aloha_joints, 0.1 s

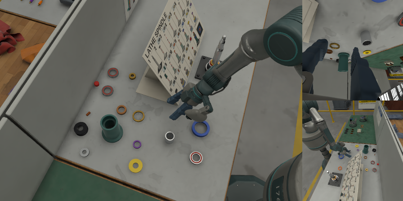R joints 50 61 103 83 37 -134, 501 -333 108, 55 27 -79, -17 96 21, 64. Torso joints 344. Base. Camera 589 121 1116, 1 -46 -89, -100 -2 1
[0.876, 1.060, 1.795, 1.443, 0.645, -2.332, 0.71, 0.344, 0.000, 0.000, 0.000]

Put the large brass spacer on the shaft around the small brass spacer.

[0.785, 1.126, 1.688, 1.536, 0.617, -2.340, 0.71, 0.344, 0.000, 0.000, 0.000]
